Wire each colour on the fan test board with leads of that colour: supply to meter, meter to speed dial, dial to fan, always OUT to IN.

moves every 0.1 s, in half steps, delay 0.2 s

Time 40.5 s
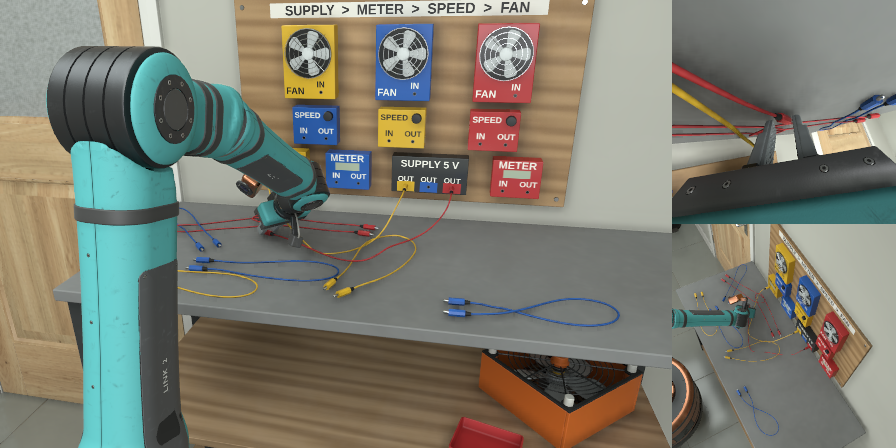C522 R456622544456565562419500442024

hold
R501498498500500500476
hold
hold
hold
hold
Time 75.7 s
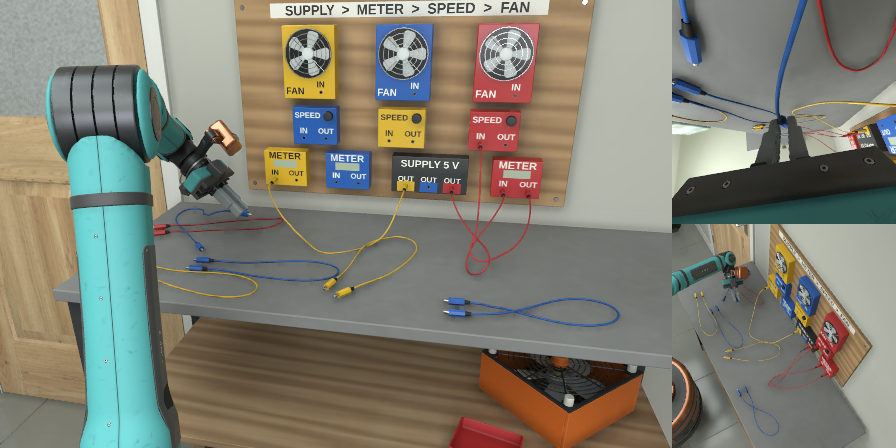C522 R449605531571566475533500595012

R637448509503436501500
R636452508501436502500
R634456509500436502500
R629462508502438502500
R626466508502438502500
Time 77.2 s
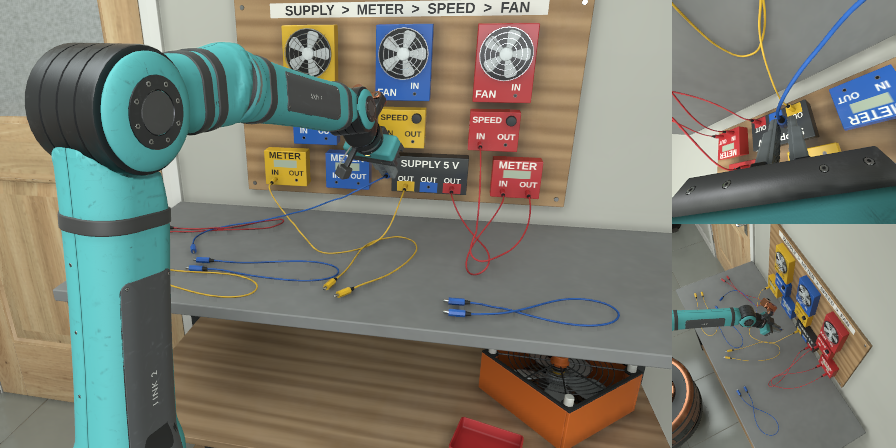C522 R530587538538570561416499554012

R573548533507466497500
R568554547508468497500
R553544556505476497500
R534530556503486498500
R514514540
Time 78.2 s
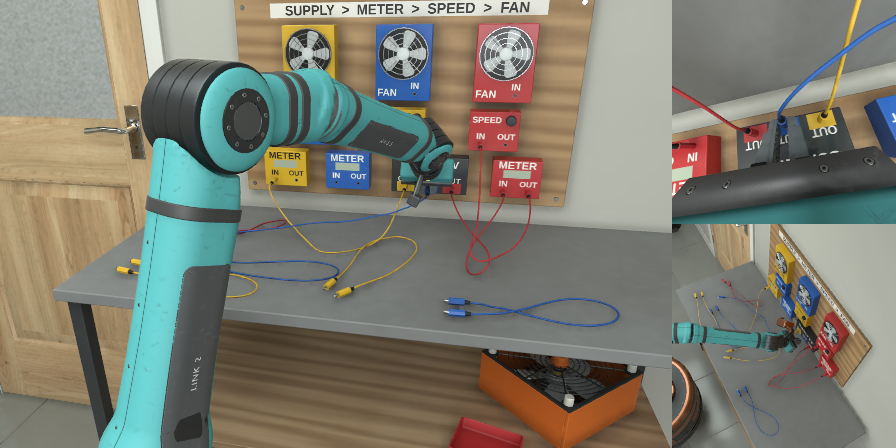C522 R552602552517565574402500522012

hold
R497496499
hold
hold
hold
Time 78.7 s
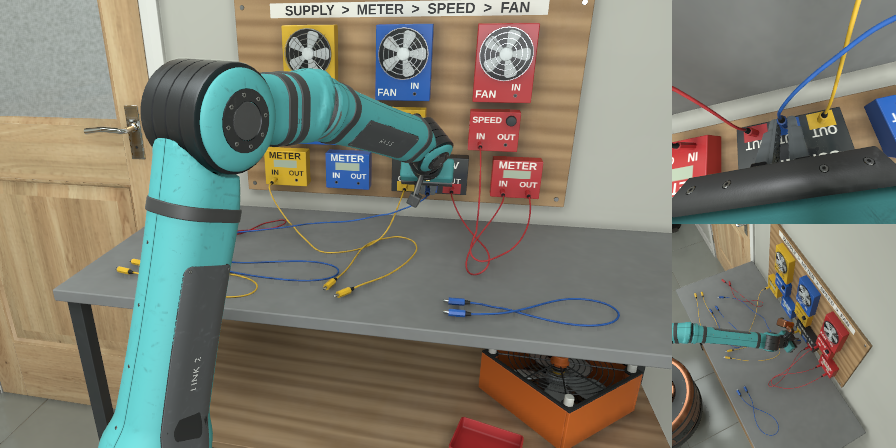C522 R552602552517565574402500522012

hold
R499496507499498498500
R503496514
R503498519
R504498518
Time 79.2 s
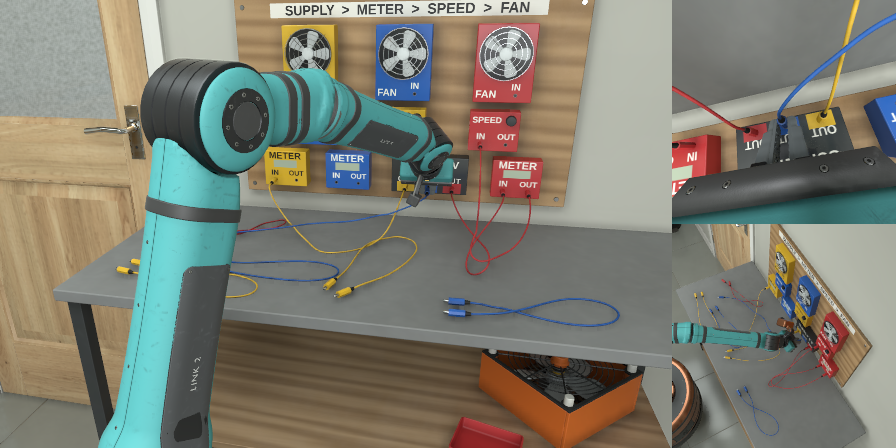C522 R552601552517565574402500522012

R502498517
R504498518
R503496519
R504496522
R503496519
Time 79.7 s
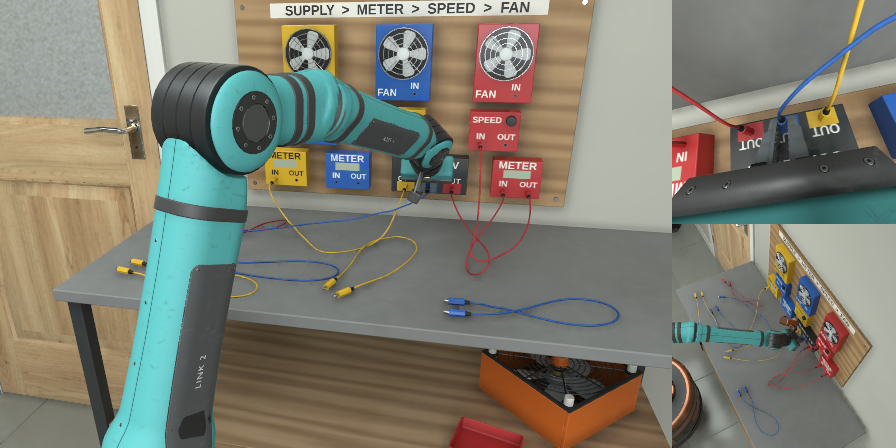C522 R553602556517566573402501522012

hold
hold
R499496503
R498496496
R497496495
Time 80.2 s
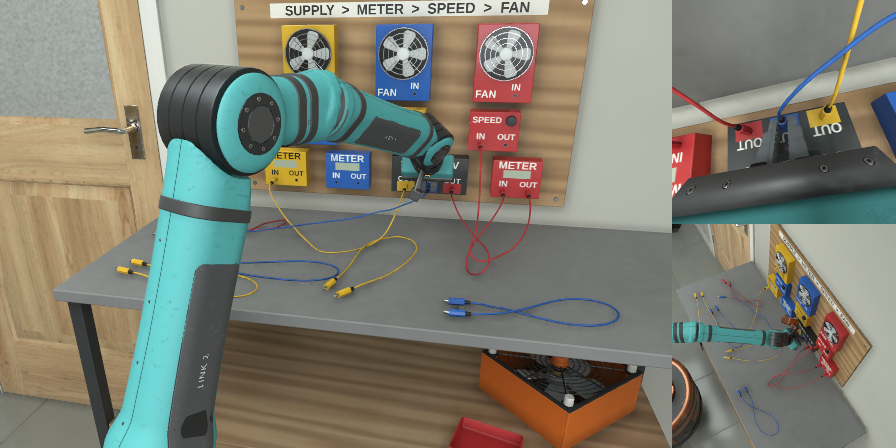C522 R553602558516567573402500521012

hold
hold
R496496497500500500510
R496496497500500500504
R496492493
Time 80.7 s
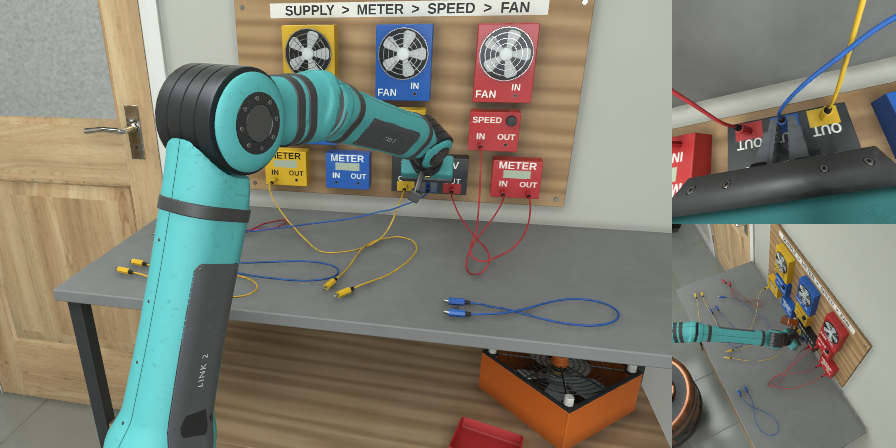C522 R553602558517566574402501522012

R496478478
R488462457
R470446435496502502500
R447442421490504503500
R417454423480510505500
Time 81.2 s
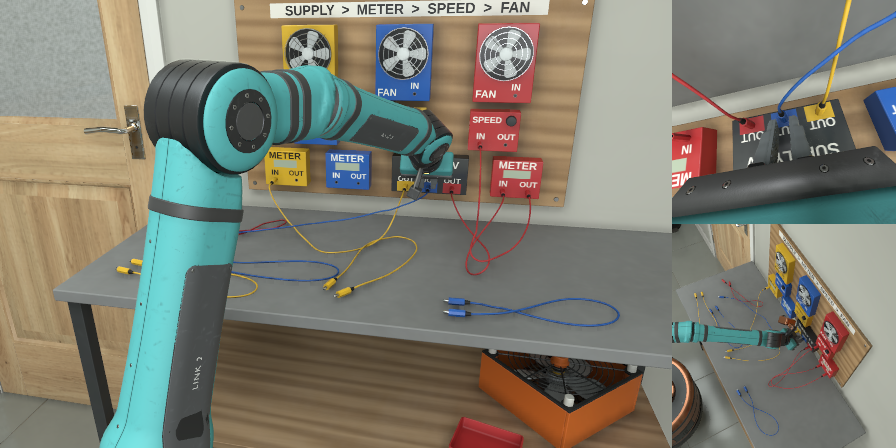C522 R551598553517566574402501522016

R390472430471514508508
R372488439463516511500
R365498444460516512500
R364502448459518514500
R363506451459518515500
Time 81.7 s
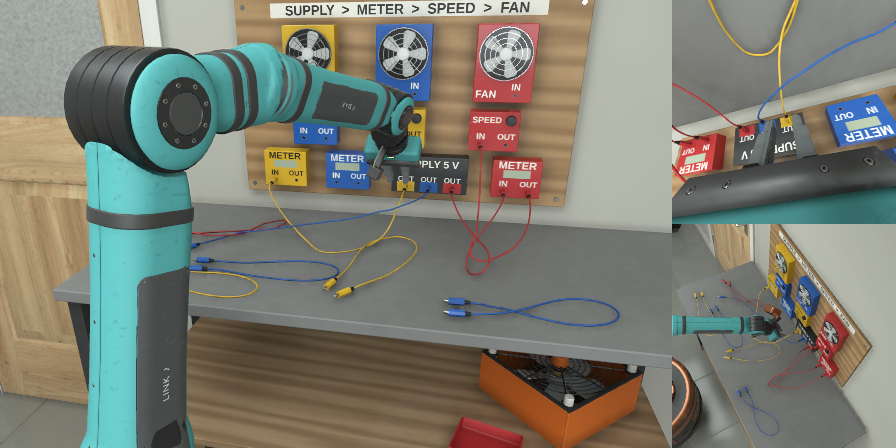C522 R530590537518579558405500530024

R360508452460518517500
R359512454460518518500
R356514456460518520500
R357516457459518521500
R355518460458518524500
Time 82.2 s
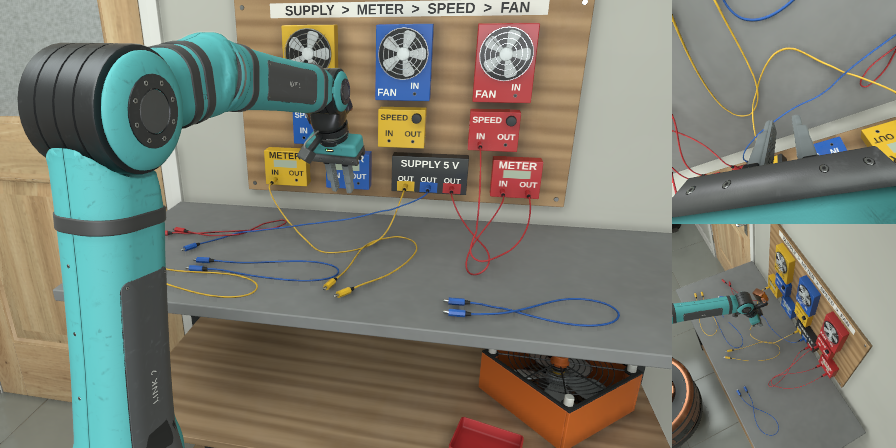C522 R498592526514595529410500544024

R353520463458520525500
R351520470460520529500
R351520475459520530500
R350522483457518533500
R350522494457518534500
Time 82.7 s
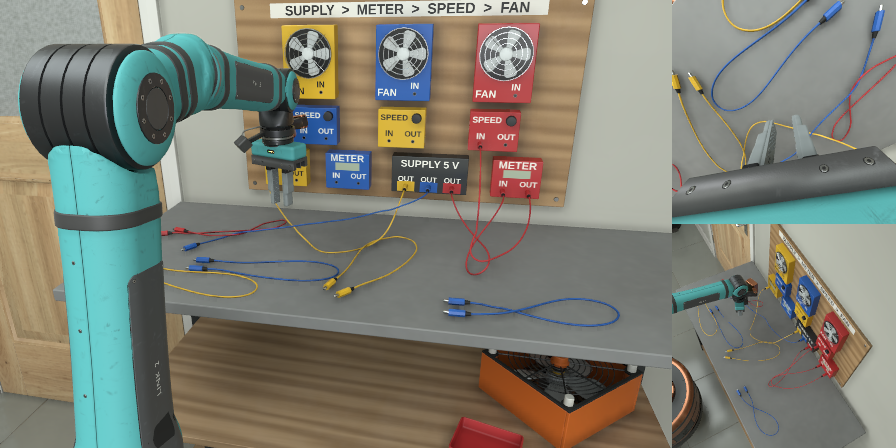C522 R466597518498600497418501557024

R350524509456518539500
R354524522456518542500
R368528534458518541500
R384532539464516538500
R415540535473510530500
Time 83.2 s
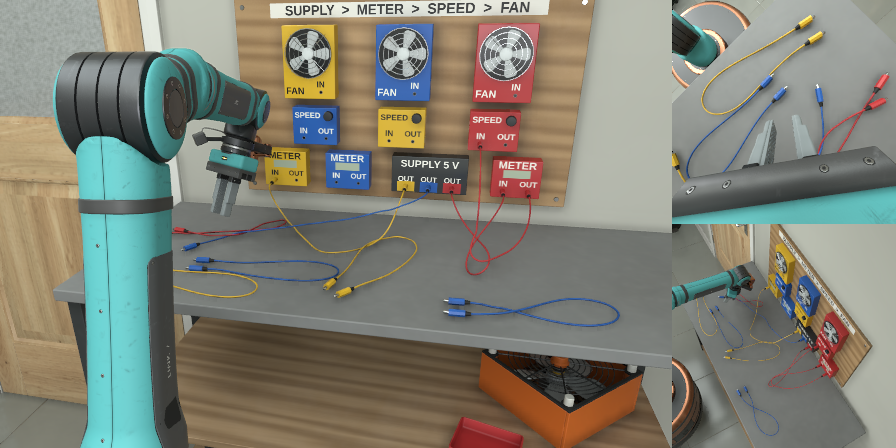C522 R432603519470589466427501568024

R445542524484506521500
R474530511490504512500
hold
hold
hold
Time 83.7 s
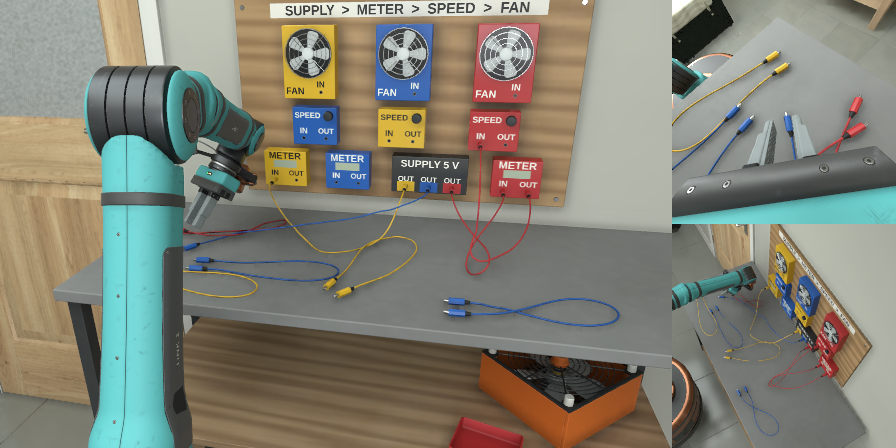C522 R418611525453576455431501573024

hold
hold
hold
R502498499
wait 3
R495516491501496502500
R490536487501494502500
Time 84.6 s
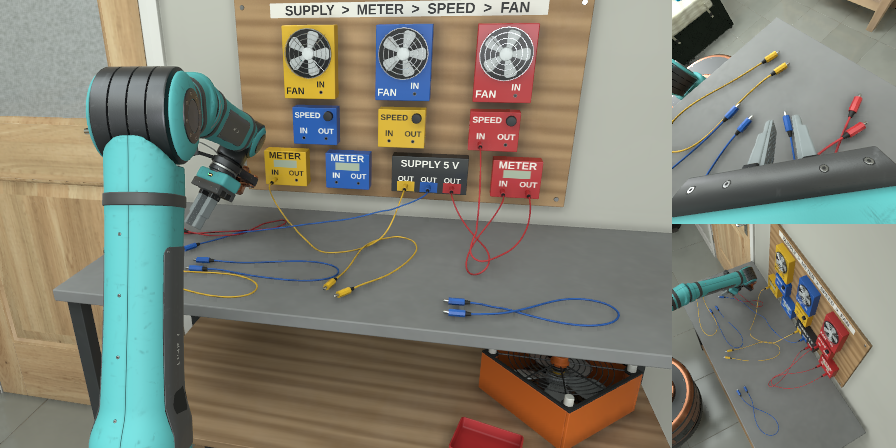C522 R418611525453576455432501573024

R488550488501494502500
R493550492502494499500
R497540495
R498528497
hold
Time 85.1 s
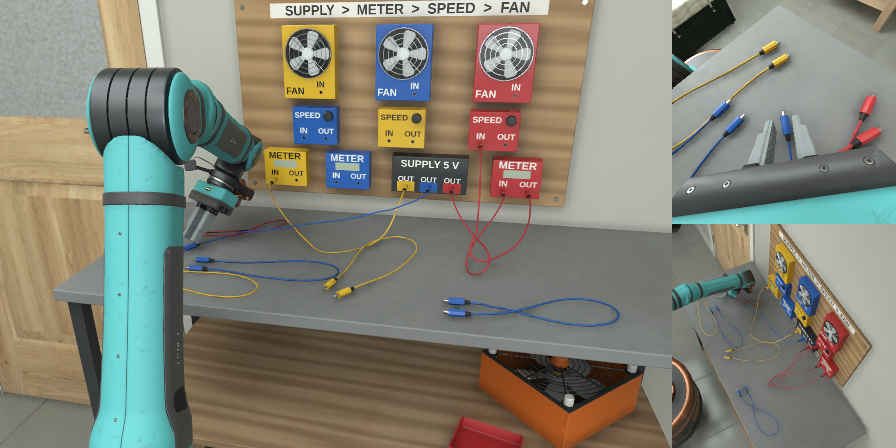C522 R416620524454576453429500570024

hold
R501498497
R501498497500500500476
hold
hold
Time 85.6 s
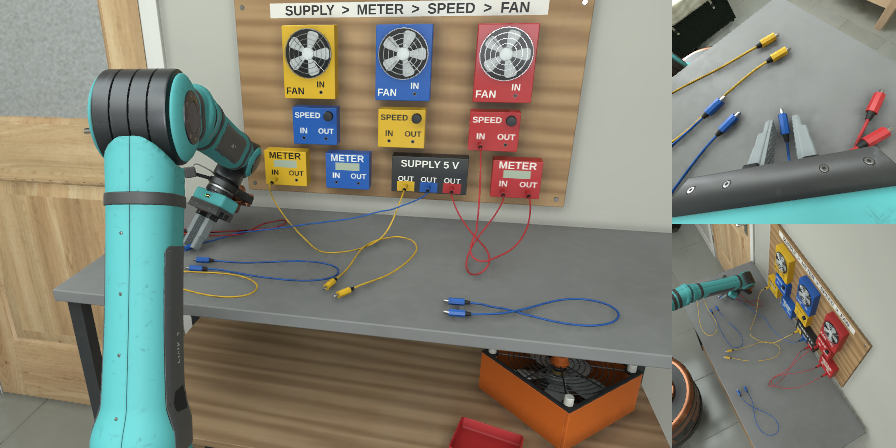C522 R416623524455576453428500570022

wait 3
R504468495500506500500
R505436488500512500500
R502404471500526500500
R497392451500542500500
R494388431497556499500
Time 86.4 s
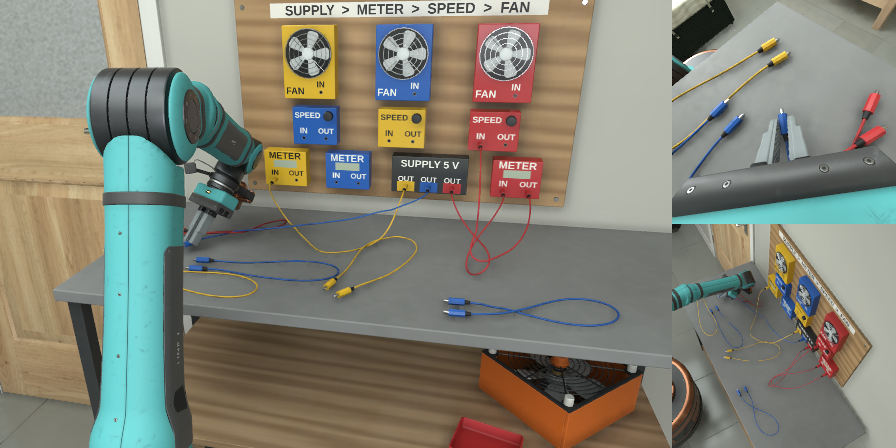C522 R416619523453576455431500572012

R492392419497564500500
R490398415497568500500
R490404415497568500500
R493406418496570499500
R494406423496570500500
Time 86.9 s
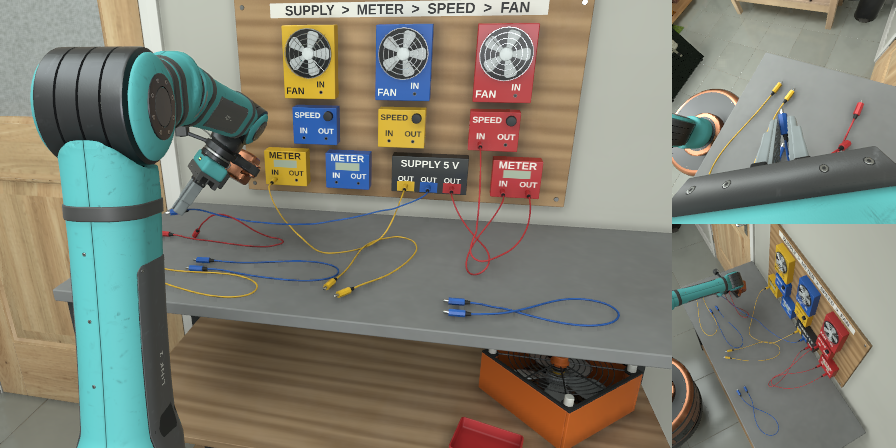C522 R415595509439575477466502594012

R499410429496572500500
R504414436497572501500
R511424449498572502500
R514434459496570502500
R520448478496572502500
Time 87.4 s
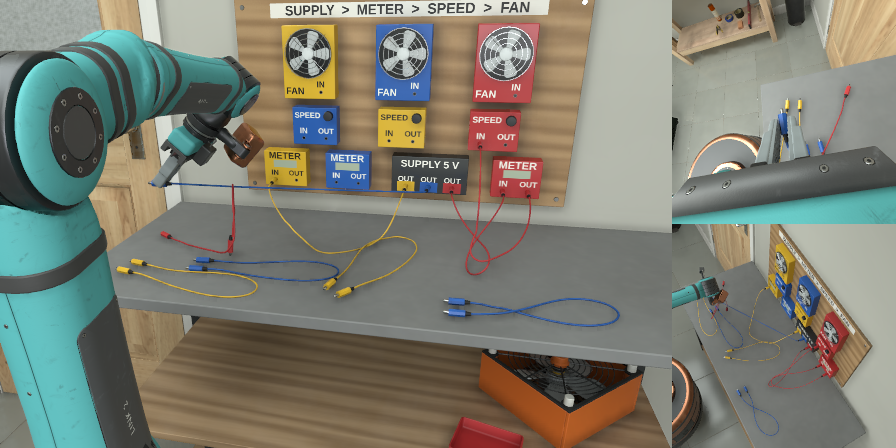C522 R415574492435575511522505597012

R528464495497572504500
R546484520497572505500
R564502543498572505500
R586524570495568504500
R605538588498564504500
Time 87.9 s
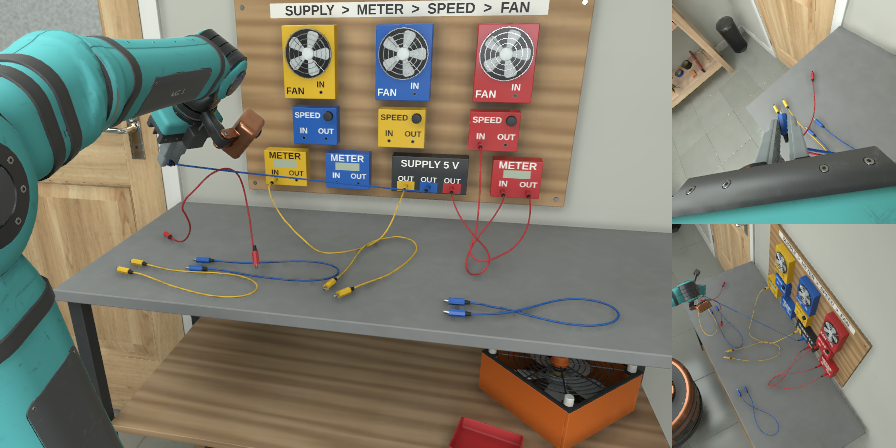C522 R422564489450575543571507570012

R614550599498556501500
R614556602500550500500
R611556601500542500500
R612558600500538500500
R611558603500536500500
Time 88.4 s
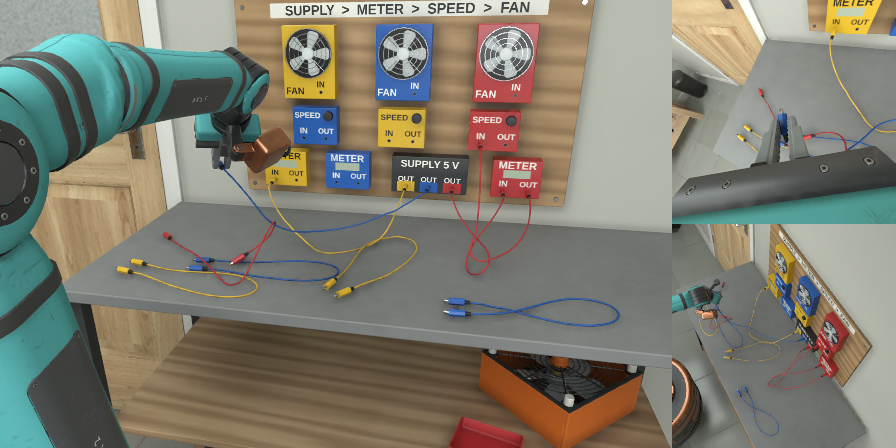C522 R444572507472575560595512529012

R610560602500534500500
R607558603500532500500
R605558603500530500500
R601558607500528500500
R600558606500526500500
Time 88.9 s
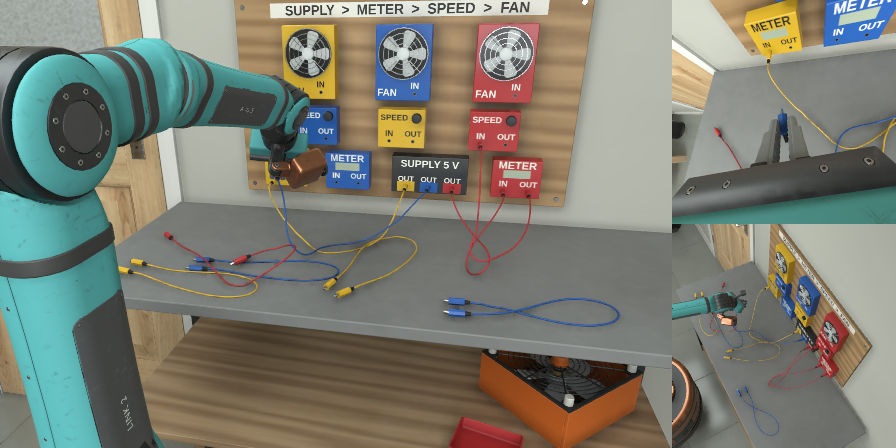C522 R469585530489575566599513502012

R592554606500522500500
R582548601500518500500
R561538587501514498500
R543528568
R522514540502504498500
